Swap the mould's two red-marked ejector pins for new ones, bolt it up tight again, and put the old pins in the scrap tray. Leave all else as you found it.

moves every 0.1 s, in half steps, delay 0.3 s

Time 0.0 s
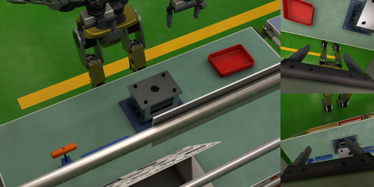C553 R463792532500600500589500546110e394753549 L543802565500600500411500454110e581760625

hold
R500494500 L500494500
R500480500e500482500 L500480500e500482500
R500464500e500464500 L500464500e500464500
R500452500e500454500 L500452500e500454500
R500452500e502454501 L500452500e500454500
R500456500e500456500 L500456500e500456500
R500468500e498462499 L500468500e503462500
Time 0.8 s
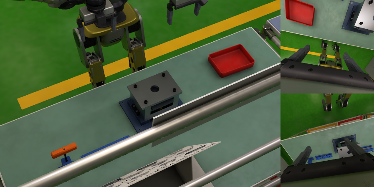C553 R463788532500600500589500546110e394749549 L543797565500600500411500454110e581756625

Re498478499 Le503478500
hold
hold
R500498500 L500498500
hold
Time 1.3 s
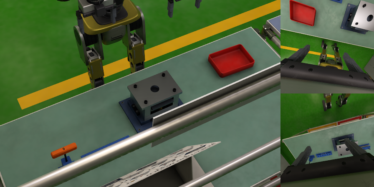C553 R463779532500600500589500546110e394739549 L543788565500600500411500454110e581746625

hold
B500500495
B500500485
B500500474
B500500463
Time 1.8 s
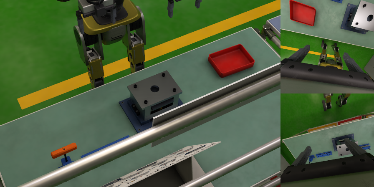C553 R462779532500600500589500545110e394739549 L543788565500600500411500454110e581746625

R497500500 L498500499 B500500454
B500500445
B500500438
B500500431
B500500426
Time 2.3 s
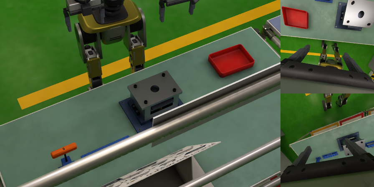C553 R450779534500600500594500534110e385739557 L533788556500600500406500466110e579746613

L498500499 B500500422
B500500420
R497500500 B500500418
B500500419
B500500421
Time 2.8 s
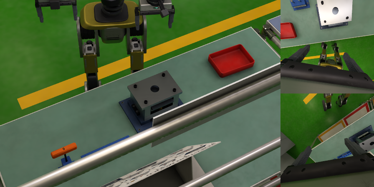C553 R424779542501600500600500508110e368739581 L510788541500600500400500492110e570746585

B500500425
R503500500 B500500430
B500500437
L502500501 B500500445
B500500453
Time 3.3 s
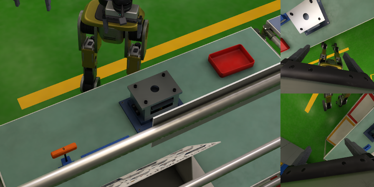C553 R399779559501600500598499479110e357739612 L482788533500600500402500521110e552746557

B500500462
B500500472
R501500498 B500500483
L503500500 B502500493
B511500499
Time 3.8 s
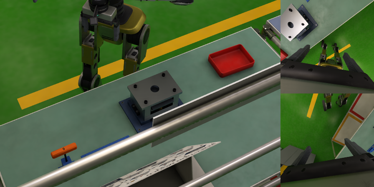C553 R387779572500600500592499462110e356739634 L464788532500600500408500538110e535746542

R500500497 B526500501
B540500501
B545500500
B540500500
B525500500
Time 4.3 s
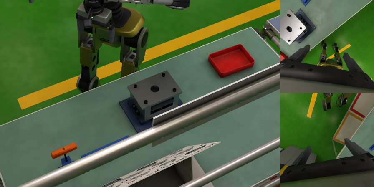C553 R384778568500600499592500460110e354739633 L460788527500600500408500540110e531746536

B508500502
B499500507
B497500516
B499500527
R501502496 L501502496 B500500537
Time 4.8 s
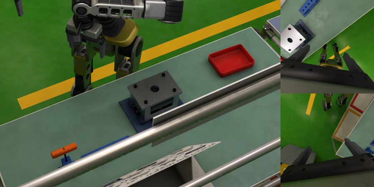C553 R377779553500600500592500460110e347739617 L454788512500600500408500540110e525746521

B500500545
R503498500 B500500552
B501500560
L501500498 B501500566
L501500498 B500500572
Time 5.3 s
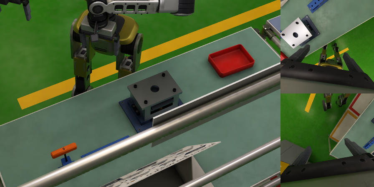C553 R385779546500600500595500470110e348739606 L465788513500600500405500530110e535746529

B500500576
R502500501 B500500580
B500500582
B500500583
L502500501 B500500582
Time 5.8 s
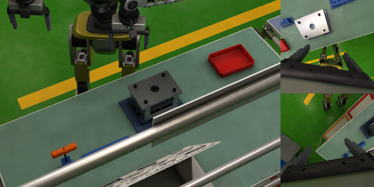C553 R405779529500600500600500495110e354739578 L490788518500600500400500505110e554746550

B500500581
B500500579
B500500576
B500500571
B500500565
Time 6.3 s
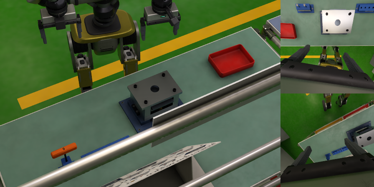C553 R436779516500600500596500528110e369739548 L520788533500600500404500472110e568746582

B500500559
L498500499 B500500552
B500500543
R497500500 B500500534
L498500499 B500500525
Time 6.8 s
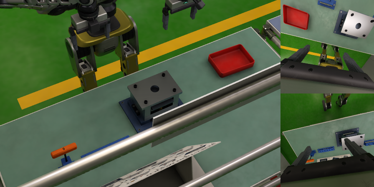C553 R460779513500600500586500550110e389739527 L538788550500600500414500450110e573746610

B500500516
R498500499 L498500499 B500500507
hold
hold
hold
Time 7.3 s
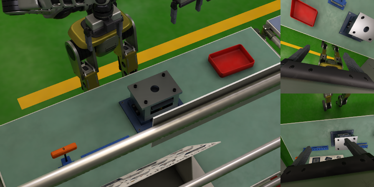C553 R470779514500600500581500559110e399739519 L544788558500600500419500441110e573746623

hold
B500500499
B500500493
B500500486
B500500484
hold
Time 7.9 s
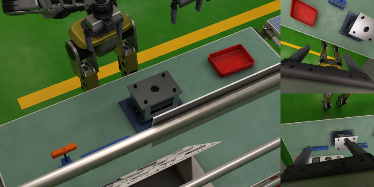C553 R470779513500600500581500559110e399739519 L544788558500600500419500441110e573746623

hold
hold
R494508485500520500500 L511518509500502500500 B500500500
R485516467500544500500 L522538518500504500500
R478526445500568500500e485522487 L536562529500508500500
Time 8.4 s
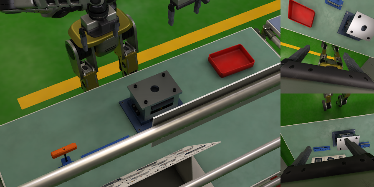C553 R466779513500600500583500556110e396739521 L542788555500600500417500444110e573746619

R472534430500586500500 L545576537500510500500
R465542420500596500500e481534482 L549582541500510500500
R463542415500598500500e484536482 L546578538500510500500
R463544413500598500500 L537562531500508500500
R464544411499598502500e492532481 L525542520500506500500
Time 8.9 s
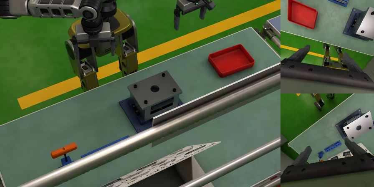C553 R461785500501600500600499504110e393743519 L550802562500600500414500449110e579753626

R463542413499598502500 L511520512
R463542413500598500500e500530482 L503506503
R463544413500598500500e505530481
R464544411499596502500e509534479 L500500500
R464542411499596502500e518528478
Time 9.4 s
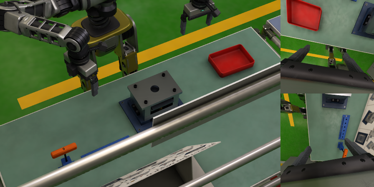C553 R451796477500600501564500424110e390752515 L557814568500600499411500454110e583762635

R464542411497598500500e522526479
R464544411497598500500e528530476
R465542414499598502500
R470540421499596502500
R475538430497594500500
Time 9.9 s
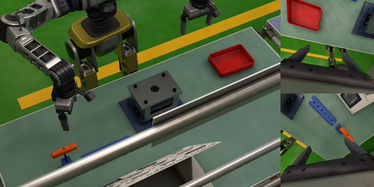C553 R441808454500600500480500402110e394759509 L557814568500600500411500454110e583763636

R486536455497578500500
R493532476497556500500e510526490
R499518494498528499500e498514496
R498506499e497502500
R503498500500500500500e502500501
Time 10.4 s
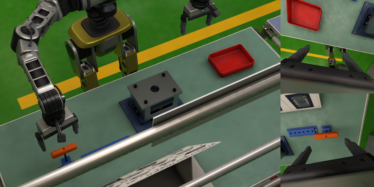C553 R434819437499600500415500447110e405766503 L557814568500600500411500454110e583763635

R503498500
hold
hold
hold
R505514494
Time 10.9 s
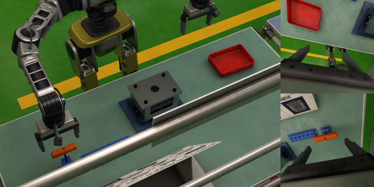C553 R434820436500600500411500454110e405768502 L557814568500600500411500454110e583763635

R511528486
R516538484
R513540487498498499496
R506540492
R501538496498500499496
R500534500
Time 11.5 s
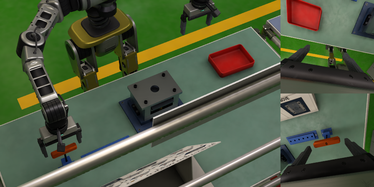C553 R436826434500600500411500454110e409771501 L557814568500600500411500454110e583763635

R500526500
R500516500
hold
R500502500
R500500500500500500460
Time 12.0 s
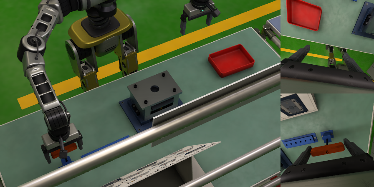C553 R437835433500600500412500453104e409775500 L557814568500600500411500454110e583763635

R500500500500500500460
R500500500500500500460
R500500500499500502490
R500500500499500502490
R498500499500500500490
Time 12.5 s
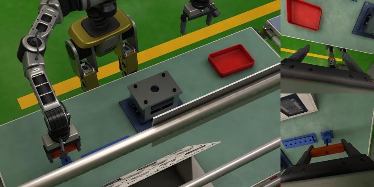C553 R437835433501600500412500453089e409776500 L557814568500600500411500454110e583763635

hold
hold
hold
hold
hold
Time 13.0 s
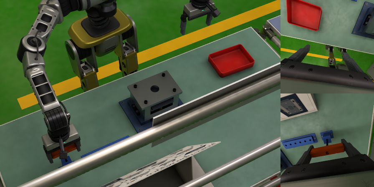C553 R436835433500600499412500453089e409776500 L557814568500600500411500454110e583763635

R500480500
R500458500
R502436501 L500500500
R502426504
R510414510
R522412521
R548430542
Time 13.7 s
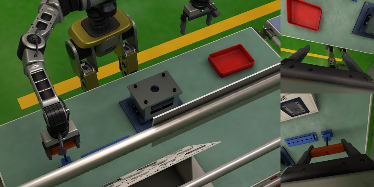C553 R436828433500600499412500453089e409773500 L557814568500600500411500454110e583763635

R573454560e493464512
R585470567502500501500e501466511
R588476570e511470509
R591478572
R591478572
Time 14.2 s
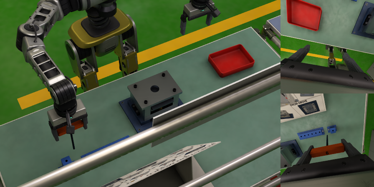C553 R446809441500600499412500453089e409763503 L557814568500600500411500454110e583763635

R589478571
R589478571
R591478569
R591478569
R591480569e560476516
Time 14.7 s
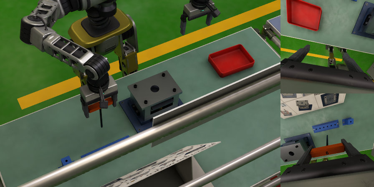C553 R468803458500600499412499453089e414756505 L557814568500600500411500454110e583763635

R592484568500502500500
R591494559
R585508551
R564514535
R540514520
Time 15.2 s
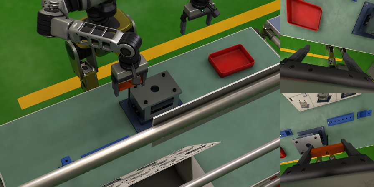C553 R494797478500600499411499454089e429751508 L557814568500600500411500454110e583763635

R518508510501500498500
hold
R500500500
hold
hold
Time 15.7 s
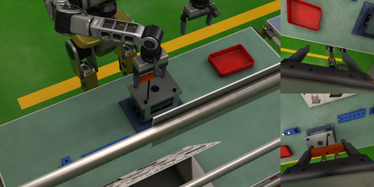C553 R509800487500600500411500454089e441751511 L557814568500600500411500454110e583763635

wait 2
R496502499
R491506498
R491508498500498500500
R493508499
R496508499
R496508499
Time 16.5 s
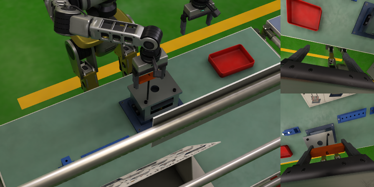C553 R508801487500600500411500454089e440752510 L557814568500600500411500454110e583763635

hold
R500502500
R500506500
R500512500500496500500
R500510500500478500500
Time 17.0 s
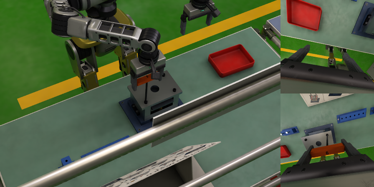C553 R507803487500600500412500453089e439752509 L557814568500600500411500454110e583763635

R500504500500458500500
R500500500499448502500
R500500500499444502500
R500500500500444500500
R498500499500446500500e498500499
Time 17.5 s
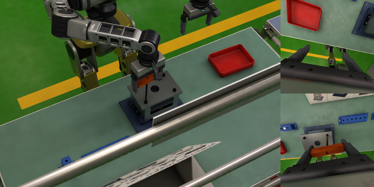C553 R507804487500600500420500440089e438754509 L557814568500600500411500454110e583763635

R500500500500448500500
R500500500500446500500
R500500500500446500500
R500500500500444500500
R500500500500436500500
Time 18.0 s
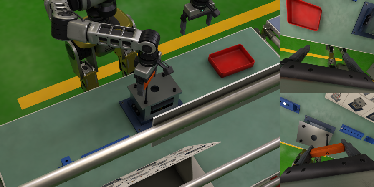C553 R507804487500600500459500409089e438755508 L557814568500600500411500454110e583763635

R500500500500424500500
R500498500500412500500
R500498500500406500500
R500500500500402500500e498504499
R500500500500402500500
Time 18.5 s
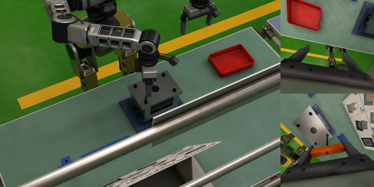C553 R507804487500600500516500401089e438757507 L557814568500600500411500454110e583763635

R500500500500400500500
R500500500500400500500
R498500499500402500500
R500500500500402500500
R500500500500402500500
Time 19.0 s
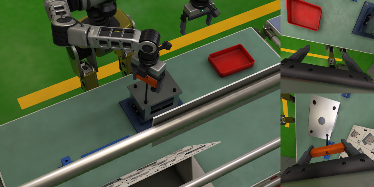C553 R507804487500600500587500450089e438759506 L557814568500600500411500454110e583763635

R500500500500408500500
R500500500500440500500
hold
hold
hold
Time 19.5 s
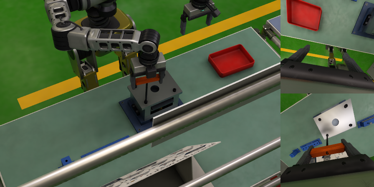C553 R507804487500600500593500536089e438763505 L557814568500600500411500454110e583763635

R500492500498508499500
R500486500498518499500
R500482500500530500500e502484507
R502484501500542500500e504484508
R506486502500562500500e506486508
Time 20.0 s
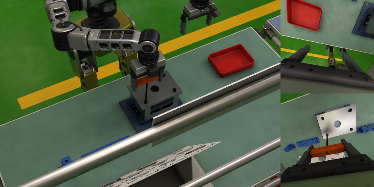C553 R507804487500600500590500543089e438763505 L557814568500600500411500454110e583763635

R512486505500582500500e510486510
R518490510500590500500
R525496513498592499500
R533498514498592499500
R536500516500592500500
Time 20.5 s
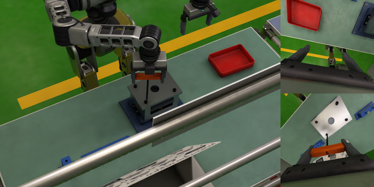C553 R508800488500600500600500496089e440759507 L557814568500600500411500454110e583763635

R537500518500592500500
R540500517498592499500
R540498517498592499500
R539498519498592499500
R536500516501592498500
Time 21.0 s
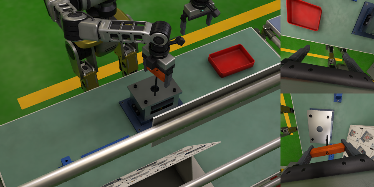C553 R516799492499600500563500423089e448757510 L557814568500600500411500454110e583763635

R534500515501592498500e535494526
R528500513500592500500
R527498512497590500500
R521500509498590499500
R516502508500588500500
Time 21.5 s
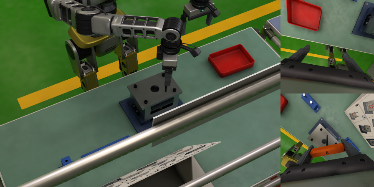C553 R526799496500600500484501401089e458756516 L557814568500600500411500454110e583763635

R511504506500574500500
R506506502500554500500
R502504501500530500500
hold
R500500500
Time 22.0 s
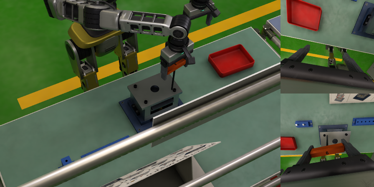C553 R532800498500600500419500442089e464756521 L557814568500600500411500454110e583763635

hold
hold
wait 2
R505502507
R508506512
R510508513
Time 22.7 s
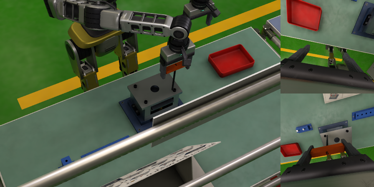C553 R532800498500600500412500453089e464756521 L557814568500600500411500454110e583763635

R508508509
R506508505
R505506504
R503504503
hold
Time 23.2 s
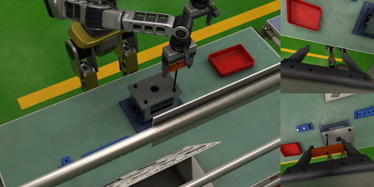C553 R534802501500600500412500453089e465757522 L557814568500600500411500454110e583763635

R500506500
R500510500500496500500
R498510499500478500500
R500504500501458498500
R500500500500448500500
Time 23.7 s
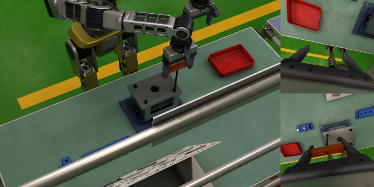C553 R534804501500600500412500453089e466757522 L557814568500600500411500454110e583763635

R500500500500446500500
R500500500500446500500
R500500500500446500500
R500500500500446500500
R500500500500446500500
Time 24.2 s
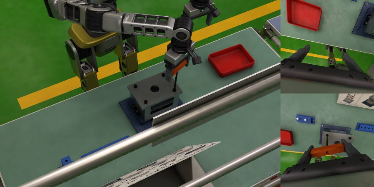C553 R534804501500600500438500422089e465758521 L557814568500600500411500454110e583763635

R500500500500446500500
R500500500500444500500
R500500500500436500500
R500500500500424500500
R500500500500412500500e501500498
